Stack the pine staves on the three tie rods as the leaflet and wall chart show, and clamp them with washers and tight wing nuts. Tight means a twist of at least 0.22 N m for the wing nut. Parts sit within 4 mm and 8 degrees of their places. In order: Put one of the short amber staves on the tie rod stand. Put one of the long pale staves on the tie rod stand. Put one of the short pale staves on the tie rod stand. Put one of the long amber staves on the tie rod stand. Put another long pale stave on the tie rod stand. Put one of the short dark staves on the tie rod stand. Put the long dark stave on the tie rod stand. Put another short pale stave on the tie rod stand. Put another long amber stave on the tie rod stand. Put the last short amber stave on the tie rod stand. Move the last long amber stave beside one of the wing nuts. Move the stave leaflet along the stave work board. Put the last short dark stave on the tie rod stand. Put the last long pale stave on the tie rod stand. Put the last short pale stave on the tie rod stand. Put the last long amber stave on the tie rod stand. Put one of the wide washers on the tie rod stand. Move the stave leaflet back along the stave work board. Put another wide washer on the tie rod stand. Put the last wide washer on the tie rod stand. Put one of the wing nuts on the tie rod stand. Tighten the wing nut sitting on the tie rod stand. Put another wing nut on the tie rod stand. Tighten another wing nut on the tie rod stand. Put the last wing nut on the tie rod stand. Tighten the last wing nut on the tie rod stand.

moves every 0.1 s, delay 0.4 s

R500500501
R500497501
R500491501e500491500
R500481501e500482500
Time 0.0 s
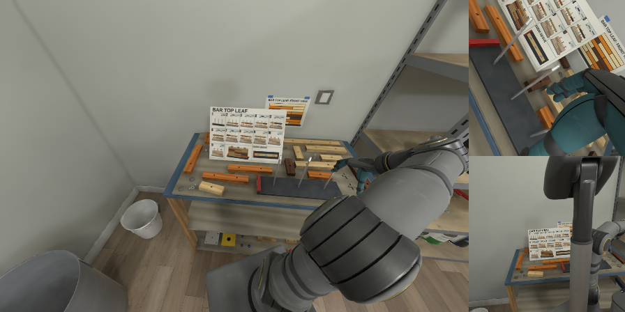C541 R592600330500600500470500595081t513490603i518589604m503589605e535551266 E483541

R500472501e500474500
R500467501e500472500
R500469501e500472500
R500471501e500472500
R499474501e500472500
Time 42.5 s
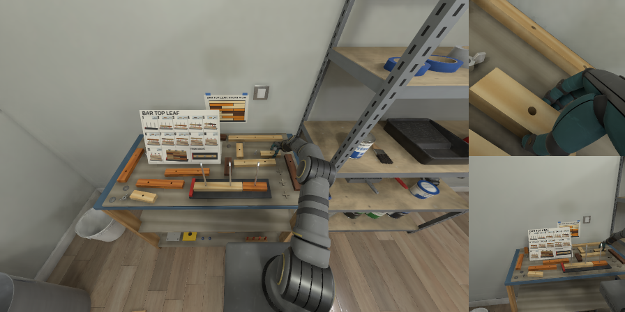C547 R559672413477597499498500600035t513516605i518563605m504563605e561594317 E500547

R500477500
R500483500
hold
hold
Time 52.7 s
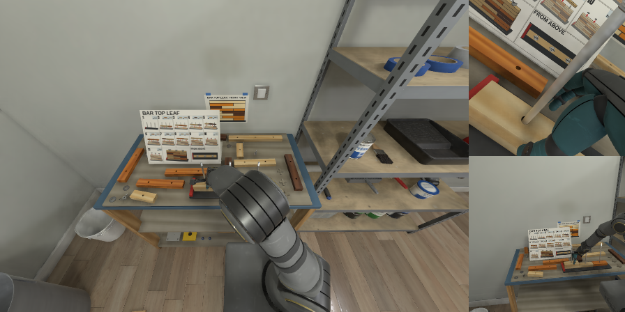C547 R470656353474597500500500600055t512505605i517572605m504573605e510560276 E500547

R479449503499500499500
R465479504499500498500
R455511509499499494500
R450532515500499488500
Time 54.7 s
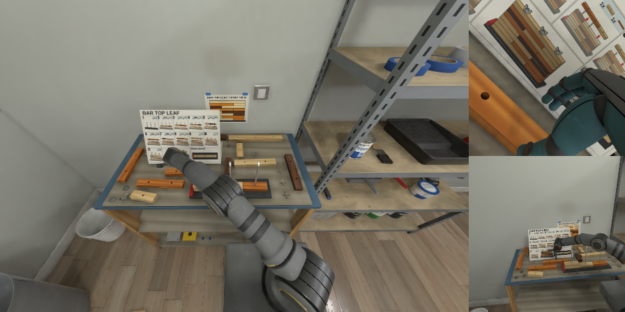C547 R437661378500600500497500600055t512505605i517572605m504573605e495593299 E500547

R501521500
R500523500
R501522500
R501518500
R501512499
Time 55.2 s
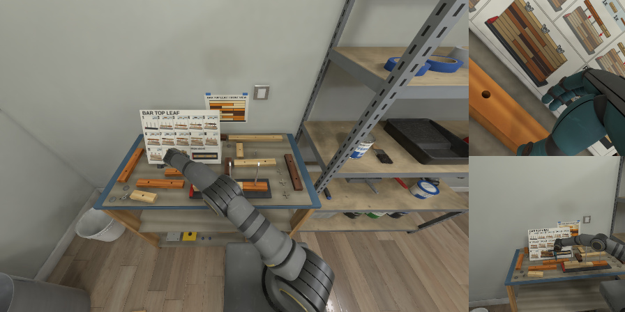C547 R437663378500600500497500600055t512505605i517572605m504573605e494594299 E500547

hold
hold
hold
hold
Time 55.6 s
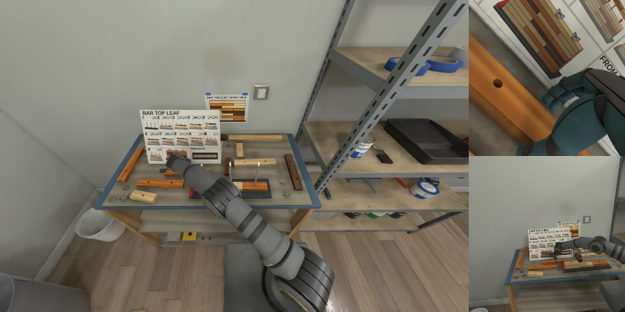C547 R437671378500600500497500600055t512505605i517572605m504573605e493599300 E500547

Rt500506500i500494500m500494500
Rt500511500i500489500m500489500
Rt500512500i500488500m500488500
Rt500511500i500488500m500488500
Rt500501500i500499500m500497500
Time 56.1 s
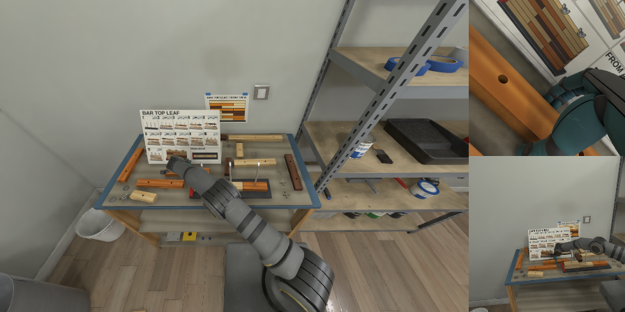C547 R437672378500600500497500600055t512506605i517572605m504573605e493599300 E500547

Rt501508499i500496499m500499499
Rt502517496i500492497m500497497
Rt502523494i500487496m500494497
R501497501i500487497
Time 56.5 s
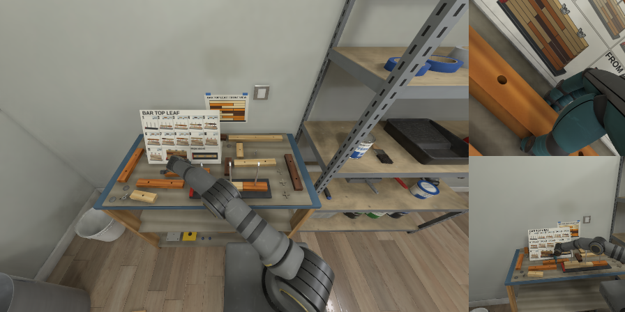C547 R437672378500600500497500600037t512513605i517562606m504562606e493599300 E500547

R501494501t501522495i499485497m500491498
R501488501
R501483500
R501478500
R501476500
R501479500
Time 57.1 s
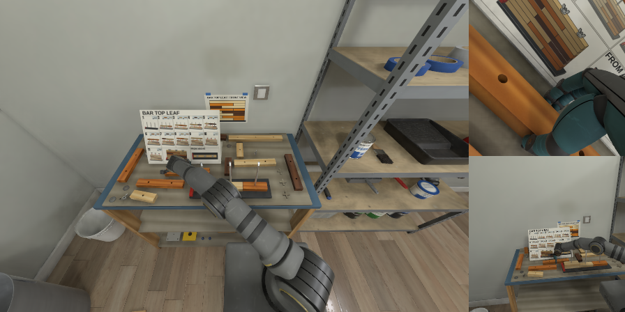C547 R437672378500600500497500600035t513515604i518562605m503563605e493599300 E500547

R501486500
hold
hold
hold
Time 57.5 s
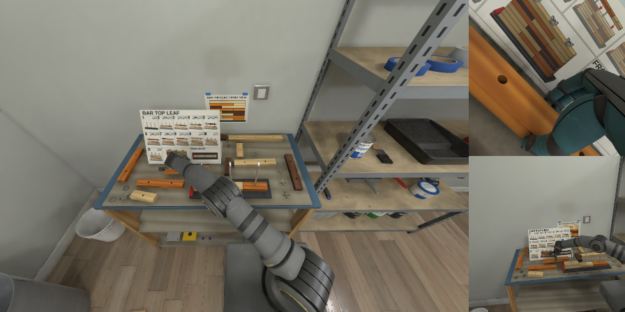C547 R437666378500600500497500600035t512515605i517562605m503562605e494595299 E500547

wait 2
R504487499
R509475498
R519461496
R529456494
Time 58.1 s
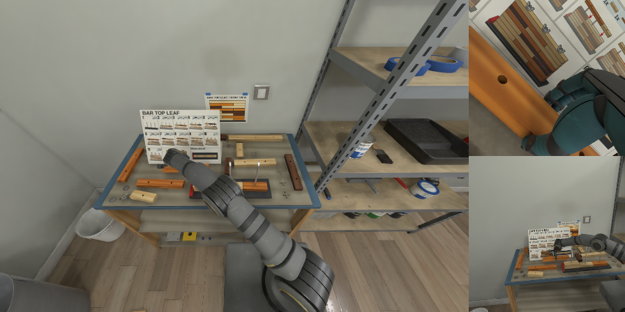C547 R437663378500600500497500600035t512515605i517562605m503562605e494594299 E500547

R539454492
R545456490
R550459489
R552461489
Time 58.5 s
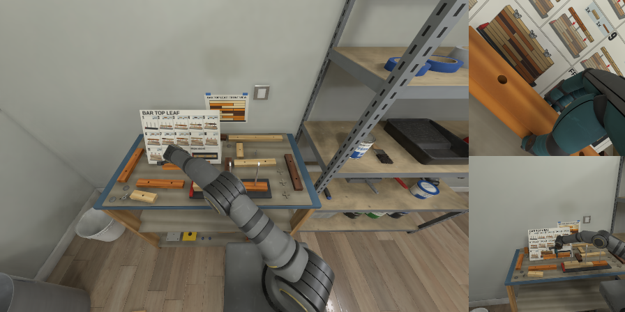C547 R442653377500600500497500600035t512515605i517562605m503562605e498584296 E500547

R553463488
R554464488
R555466487
R555467486
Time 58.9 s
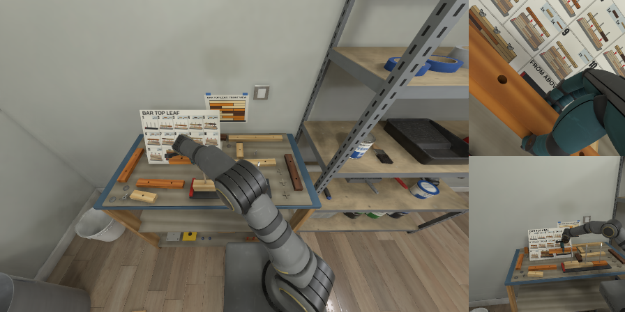C547 R457639374499600500497500600035t512515605i517562605m503562605e508567290 E500547

R556468485
R556468485500501501500
R557470484
R557471484
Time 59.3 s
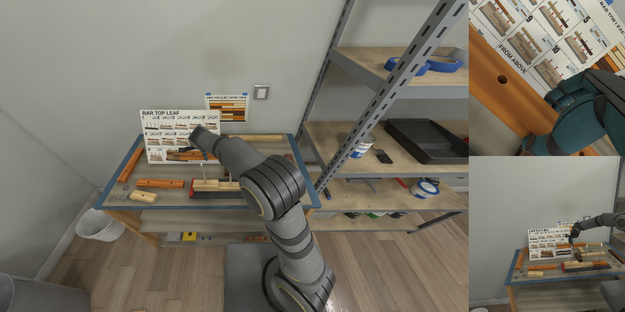C547 R474628370499600500497500600035t512515605i517562605m503562605e521556282 E500547

R558475483499500500500
R556480484
R548493486
R536504490t500523494
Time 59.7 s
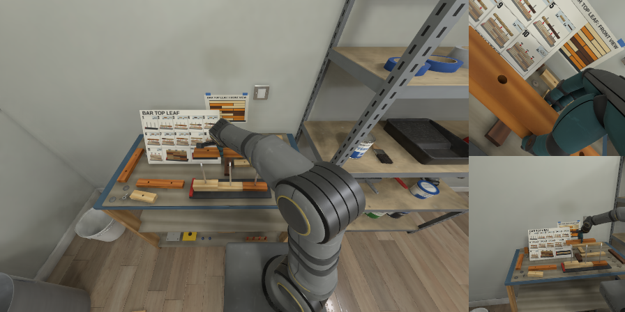C547 R493618364498600501498499600035t512515605i517562605m503562605e533550271 E500547

R521508494
hold
R504502500
hold
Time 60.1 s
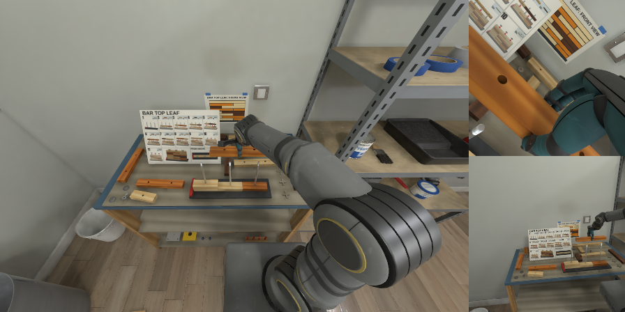C547 R509614360498600500498500600035t512515604i517562605m503562605e541548262 E500547

hold
hold
R500501495500501500500
R500503489500503500500
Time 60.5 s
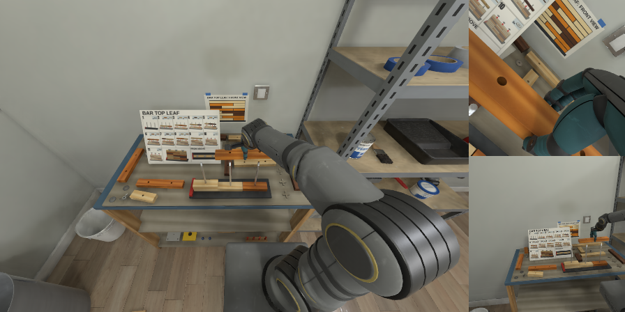C547 R511615359498600500498500600035t511515604i517562605m503562605e542548261 E500547

R500506486
R500507487t503522494
R500506492500501500500
hold
hold
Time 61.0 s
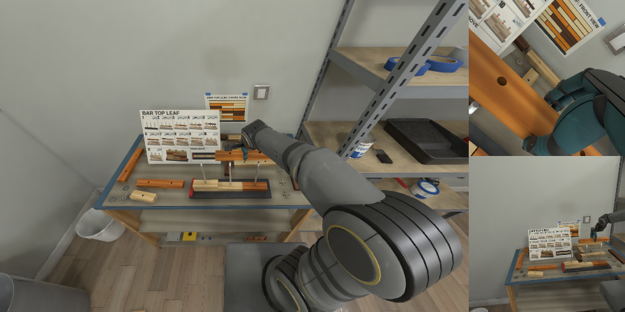C547 R511616357498600500499500600035t511515604i517562605m503562605e542548260 E500547

R501500500
hold
hold
R501500501500499500500
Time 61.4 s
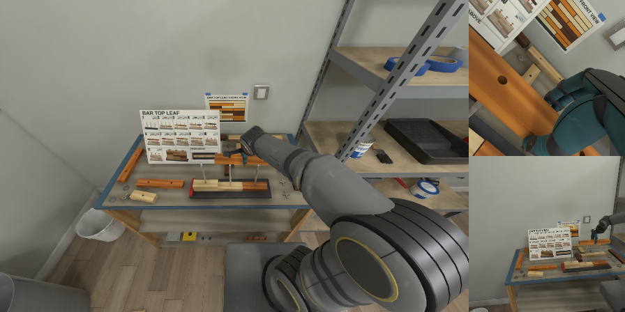C547 R511618354498600500501500600035t512515604i517562605m503562605e543548258 E500547

R501501501500498500500
R501502501
R501503500
R501504500
R501505500
R501506500
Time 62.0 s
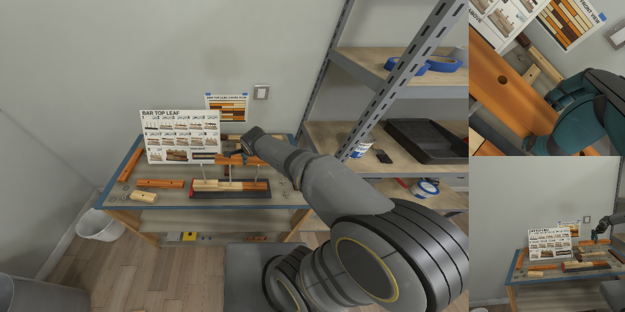C547 R511619354498600500500500600035t512515604i517562605m503562605e543548258 E500547

R501506501
hold
hold
R500500500
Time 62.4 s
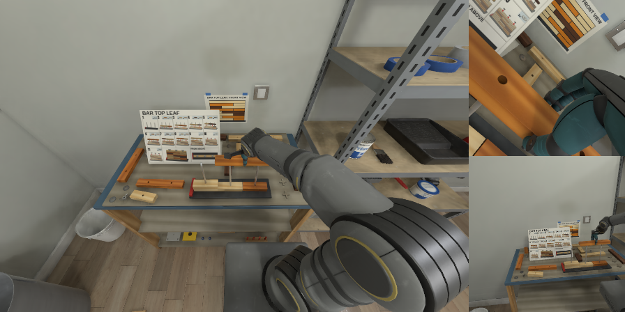C547 R511620354498600500499500600035t512515604i517562605m503562605e543548259 E500547

hold
hold
hold
R501502501
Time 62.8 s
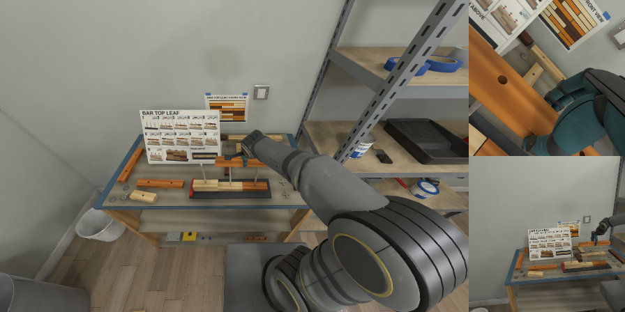C547 R512621354499600500499500600035t512515604i517562605m503562605e543548259 E500547

R501506501
R501509501
R501510500
R501509500
R501509500
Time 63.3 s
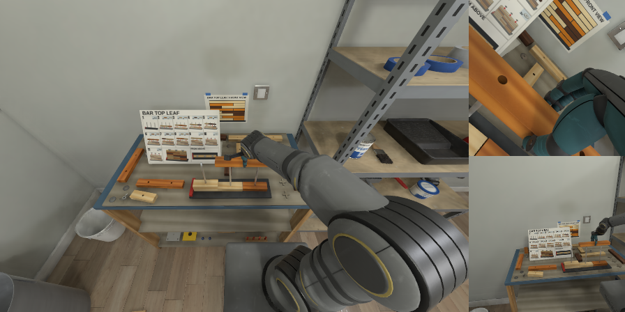C547 R511622354498600500499500600035t512515604i517562605m503562605e543548259 E500547

hold
R501503501
hold
hold
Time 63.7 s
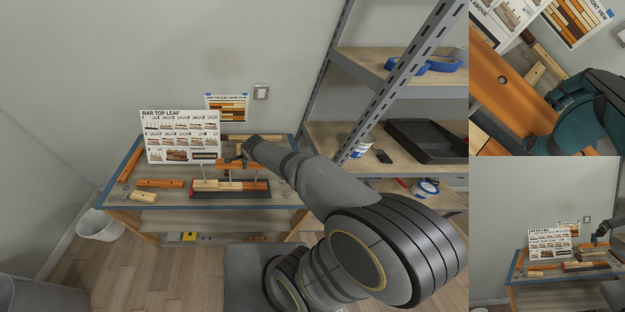C547 R511625354499600500499500600035t512515604i517562605m503562605e542548260 E500547

hold
R501508500
R501518500
R501531500
R500539501
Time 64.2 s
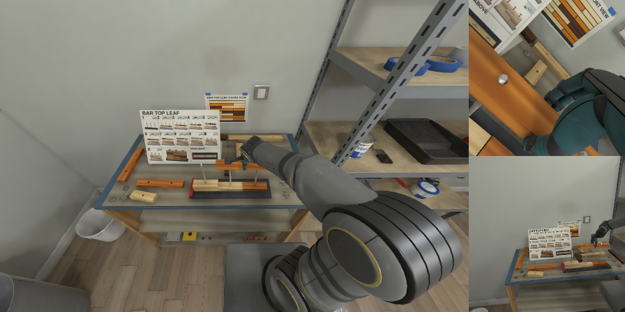C547 R511626354498600500499500600035t512515604i517562605m503562605e542548261 E500547

R500544501
R501546500
R501546500
R501544500
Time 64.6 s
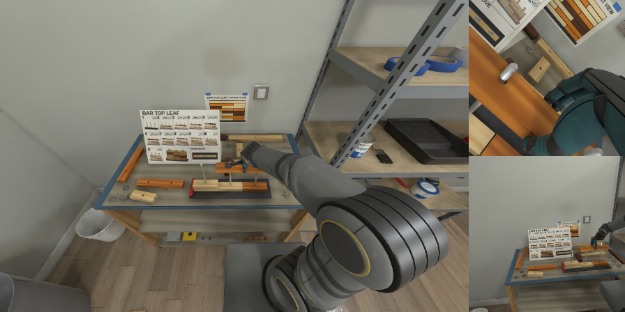C547 R512635354499600500499500600035t512515604i517562605m503562605e540549264 E500547

R502536500
R502527500
R503519500
R502515500
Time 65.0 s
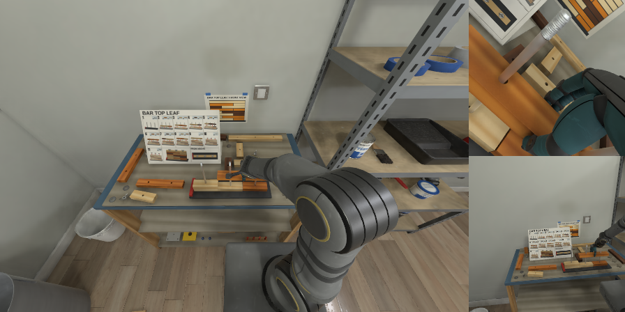C547 R512648354499600500499500600035t512515604i517562605m503562605e536550271 E500547

R502514500
R502514500e496505511
R502512501
R502510500
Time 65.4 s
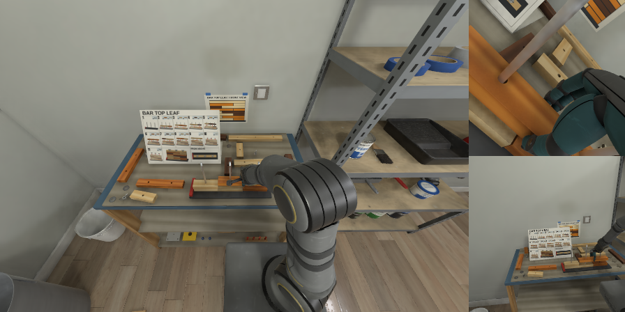C547 R512658354499600500499500600035t513515604i517562605m503562605e530552277 E500547

R502506501
hold
hold
hold
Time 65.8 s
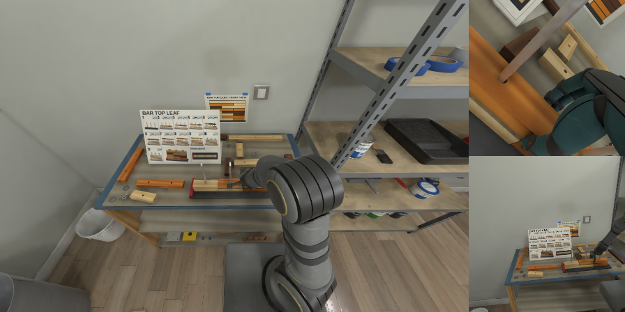C547 R512662354499600500499500600035t513515604i517562605m503562605e528554280 E500547

Rt500517497i500489498m500494499
R502499501t500506499i500496499m500498499
Rt500499500i500501500m500501500
Rt500499500i500501500m500501500
Rt500499500i500502500m500502500
Rt500498500i500502500m500502500
Rt500495500i500506500m500506500
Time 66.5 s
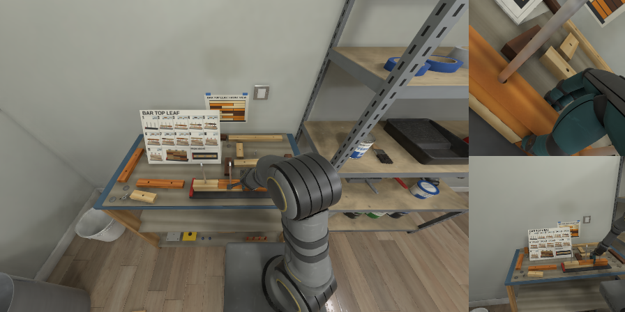C547 R512664354498600500499500600036t513514604i517562605m503562605e528554282 E500547

Rt500492500i500508500m500508500
Rt500494500
Rt500497500
R500499500
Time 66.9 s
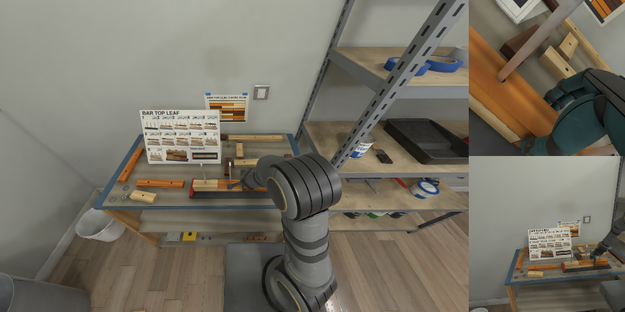C547 R512664354499600500499500600040t513512604i517564605m503565605e528554282 E500547

hold
hold
hold
R501493500
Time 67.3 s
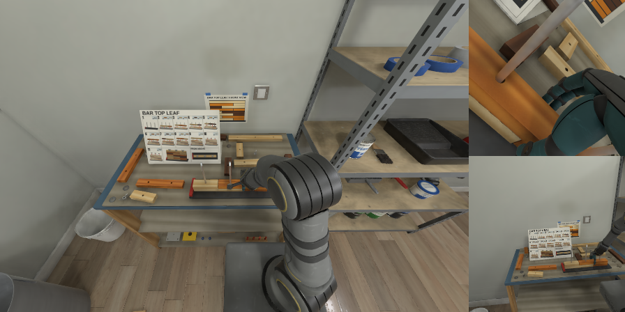C547 R512663354498600500499500600054t513505604i517572605m503572605e528554282 E500547

R501486500
R501480500
R500477501
R498470503
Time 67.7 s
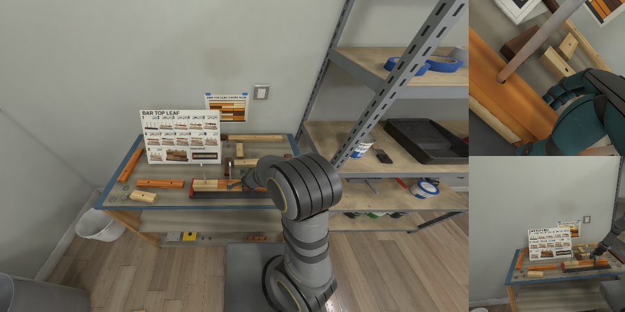C547 R512663354498600500499500600055t513505604i517572605m503572605e528554282 E500547

R497462505
R496459511
R497466525
R500475541
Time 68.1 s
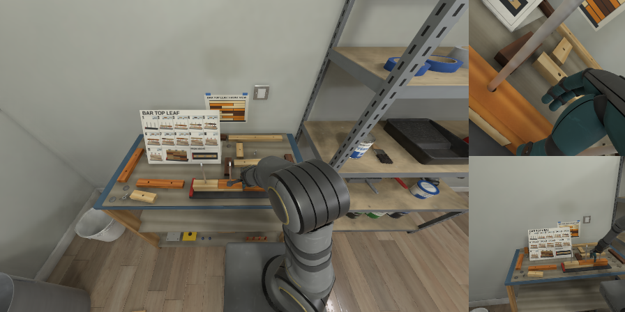C547 R512656354498600501499499600055t513505604i517572605m503572605e529552276 E500547

R510476552
R520472554
R528466553
R532468552499499500500
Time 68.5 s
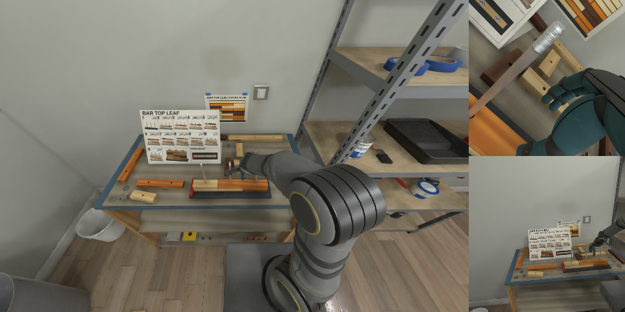C547 R511645359499600500499500600055t513505604i517572605m503572605e534550273 E500547

R534479553497498500500
R533497551495498500500
R528523543494498499500
R520545531494498499500
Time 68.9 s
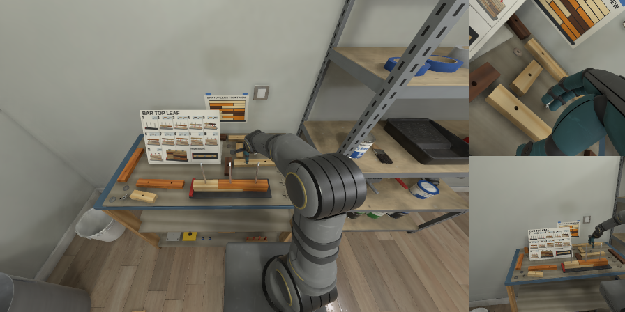C547 R518634379499600499499501600055t513505604i517572605m503572605e536554283 E500547

R512561519494497499500
R507564510494498499500
R503559504
R501546501497499500500
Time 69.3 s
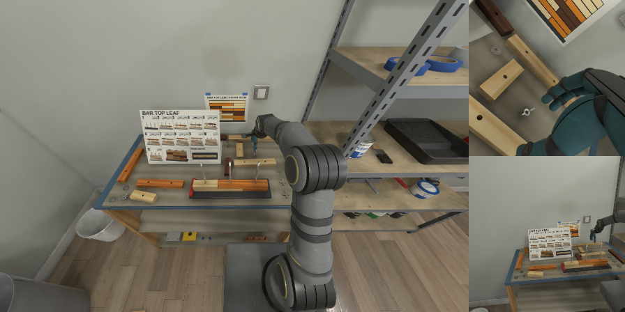C547 R527635392499600493497507600055t513505604i517572605m503572605e539559294 E500547

R500529499499499500500
hold
hold
hold
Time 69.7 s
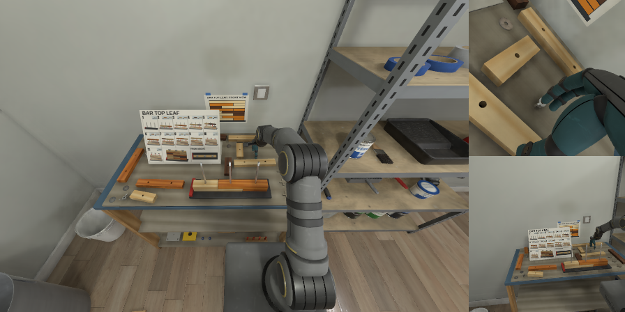C547 R529656396500599487495513599055t513505604i517572605m503572605e540569306 E500547

R503507500500501500500
R505515499
R506522499
R504524499
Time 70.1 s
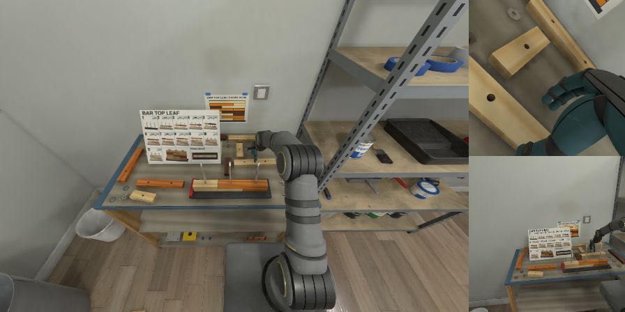C547 R529661396501599486494514599055t513505604i517572605m503572605e540572309 E500547

R503522499
R501518500
R501512500
hold
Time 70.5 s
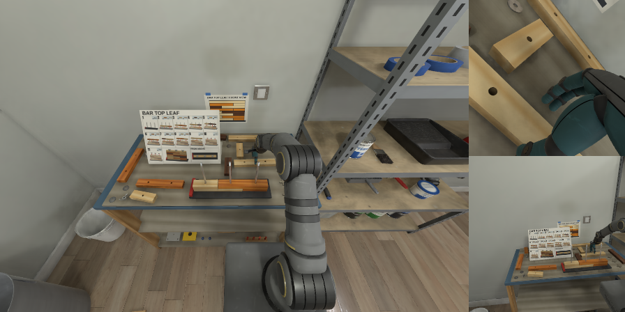C547 R530666396500599486495514599055t513505604i517572605m503572605e540574310 E500547

hold
hold
hold
Rt500507500i500494500m500494500
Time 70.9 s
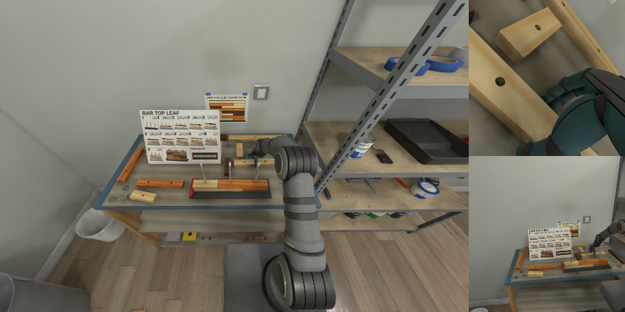C547 R530672395500599486495514599055t513505604i517572605m503572605e540577312 E500547

Rt500512500i500489500m500489500
Rt500513500i500488500m500488500
Rt500511500i500488500m500488500
Rt500502500i500498500m500499500
Rt501511498i500494499m500498499
Rt501521495i500490497m500496497
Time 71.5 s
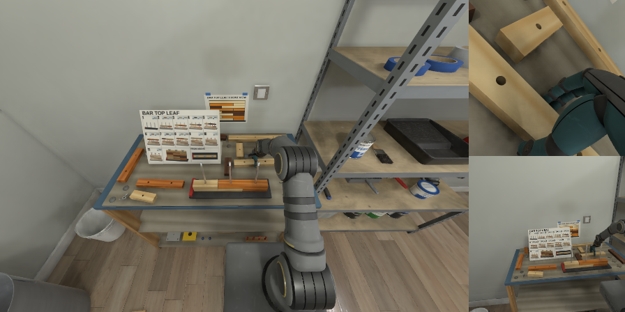C547 R530672395500599486495514599044t513511604i517567605m503567605e540577312 E500547

Rt501523495i500488497m500494498
R500498500t501524494i500484496m500491497
R500494500t502523494
R500489500
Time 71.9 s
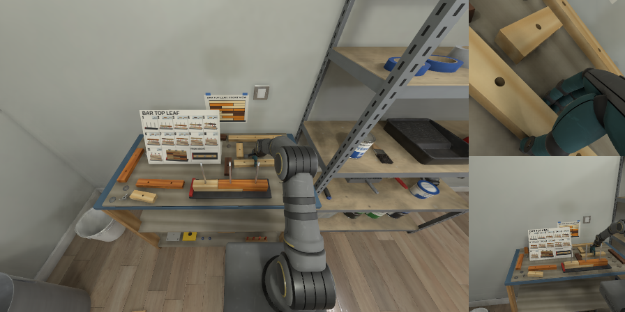C547 R530672395500599486495514599037t513514605i518563606m503563606e540577312 E500547

R501483500m501491498
R501479500
R501476500
R500479500
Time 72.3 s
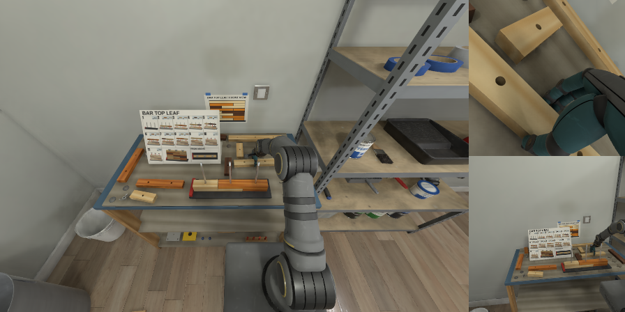C547 R530671395501599486495514599035t513515604i518562605m503563605e540576312 E500547

hold
hold
R501498500
R501499500
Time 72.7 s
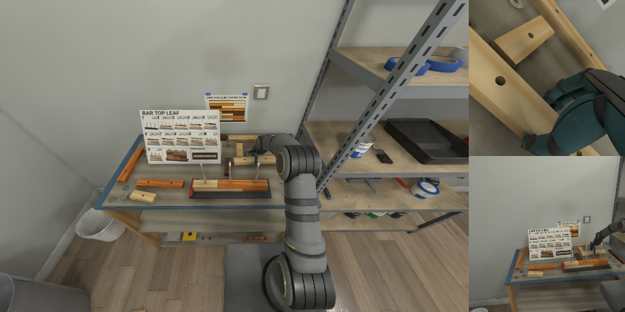C547 R530666395501599486495514599035t513515604i518562605m504563605e540574310 E500547

hold
R499498499
R493491494
R485482488
R474472481
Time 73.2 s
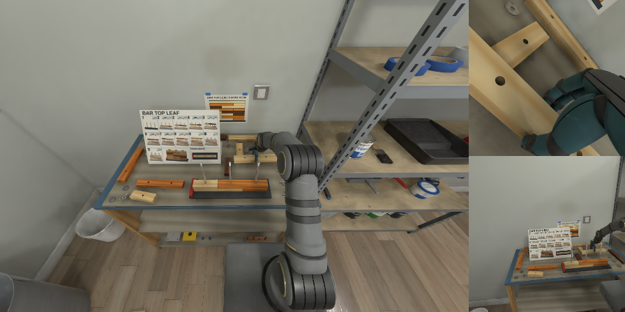C547 R530662395500599486495514599035t513515604i518562605m504563605e540572309 E500547

R466465475
R461461472
R459460470
R459459470
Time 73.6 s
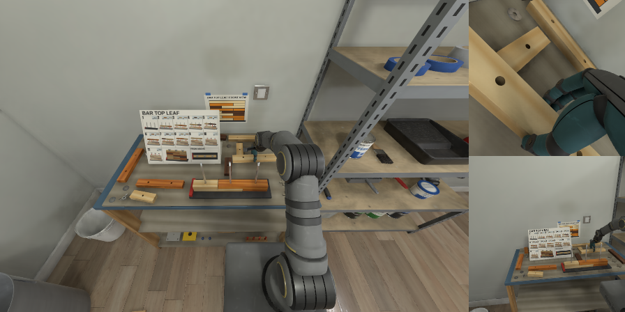C547 R526658392500599486495514599035t513515604i518562605m504563605e538569305 E500547

R459459470t503522494
R460458470
R460457470
R461456471500501500500
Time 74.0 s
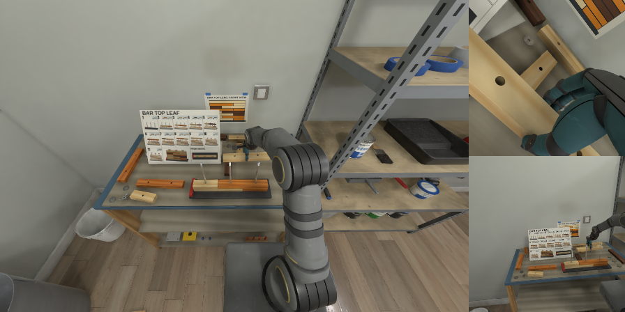C547 R513645383501599486495514599035t513515604i518562605m504563605e533560295 E500547

R461456471501502500500
R461457472501503500500
R462459472502504500500
R466468475501504500500
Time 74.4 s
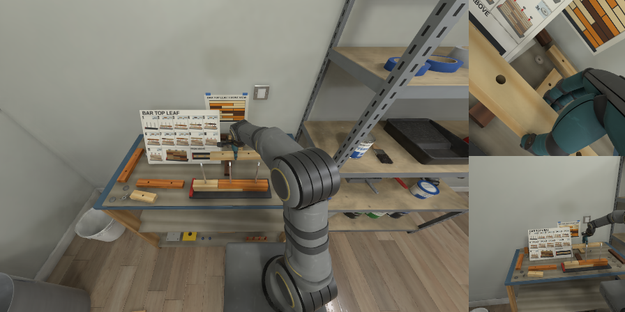C547 R499631373500599487495513599035t514515604i518562605m504563605e530555284 E500547

R471479479501503500500
R482490487
R491495494
hold
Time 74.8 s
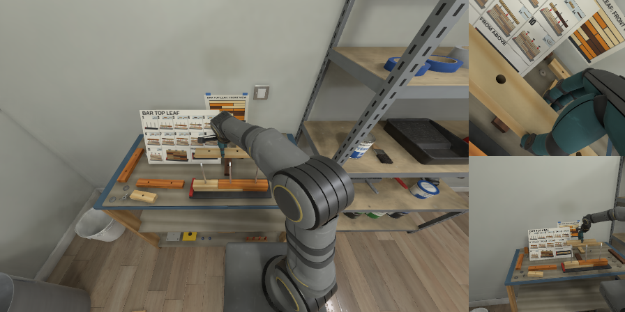C547 R488619365500599488499512599035t514515604i518562605m504563605e530553278 E500547

hold
R501500500
hold
R501501496
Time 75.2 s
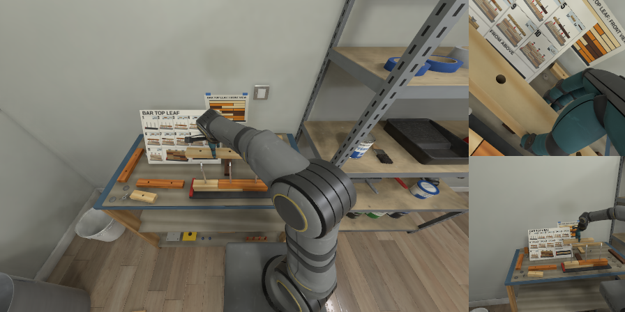C547 R482615360500599489501511599035t514515604i518562605m504563605e529552276 E500547

R501502489501498500500
R501504483
R502507481501498500500
R502509486
R502508492500499500500
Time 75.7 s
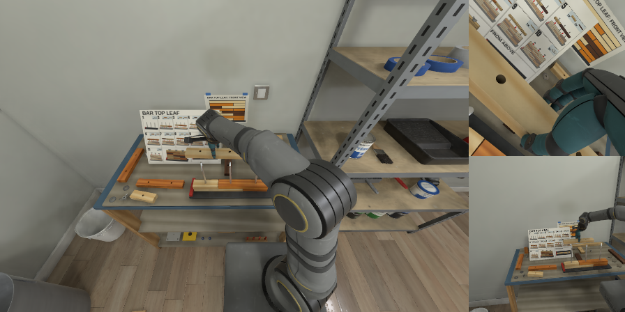C547 R482615359500599489501511599035t514515604i518562605m504563605e529552276 E500547

R501507497
R501505500
R501506500
R501506501
